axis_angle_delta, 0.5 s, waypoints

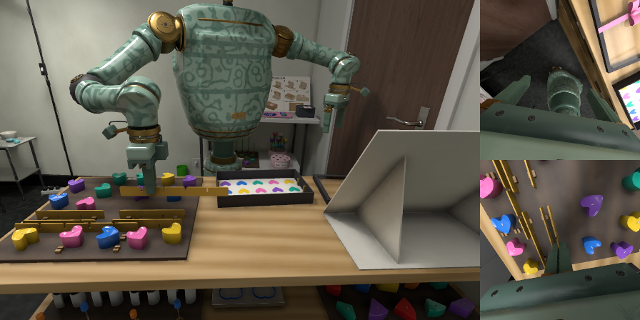R 422 -383 80, 0 0 -100, -90 44 0, 1. L 353 285 149, 0 -1 -100, 35 -94 0, 110. Base. Camera 985 -452 366, -82 45 -37, 47 88 2

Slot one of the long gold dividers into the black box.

right position: 0.8 20.7 -0.7; rotation: 0.00 0.02 1.00 3.9; gripper: 0.0
left position: 0.0 0.0 0.0
base: 0.0 0.0 0.0
